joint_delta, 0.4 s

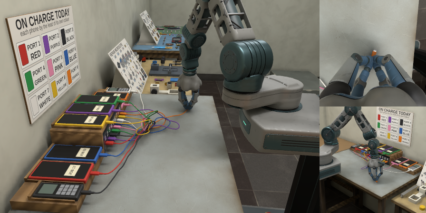R joints -32 92 35 119 5 20 168, 358 -245 25, -2 -14 -99, -64 77 -9, 0, tips 0 -9 156, 9 0 159, 0 8 160, -9 0 161. Torso joints 597. Base. Camera 359 862 530, 11 -90 -42, -99 -12 0

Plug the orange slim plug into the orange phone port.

R501500496501499504500500t500508494i481500485m500481485r520500485 B500500500
